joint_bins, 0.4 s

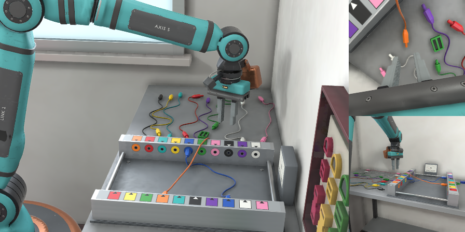R joints -10 9 97 0 74 -54, 732 122 83, 0 0 -100, -90 44 0, 27. Camera 710 -1123 651, -10 91 -41, 99 11 0

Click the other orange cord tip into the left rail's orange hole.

133 126 147 128 111 147 63
